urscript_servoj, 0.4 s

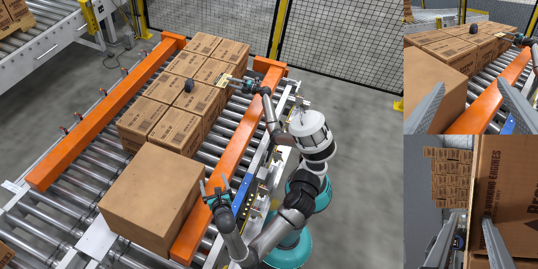R joints 41 20 41 82 -129 60 39, 591 -476 995, 100 2 0, 0 0 -100, 35. L joints 34 55 29 112 -69 93 -4, 363 262 1122, 56 -77 -30, -76 -62 18, 80. Torso joints 119. Camera 115 872 2165, 28 -59 -76, -90 -43 0
servoj([0.7090, 0.3408, 0.7214, 1.4274, -2.2504, 1.0507, 0.6880]) # right
rq_move(142) # right
servoj([0.5885, 0.9539, 0.5078, 1.9515, -1.2111, 1.6256, -0.0712]) # left
rq_move(0) # left
set_torso([0.119])

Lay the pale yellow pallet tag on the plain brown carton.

servoj([0.7264, 0.3453, 0.7053, 1.3974, -2.2612, 1.0380, 0.6829]) # right
rq_move(252) # right
servoj([0.5886, 0.9532, 0.5055, 1.9483, -1.2124, 1.6254, -0.0742]) # left
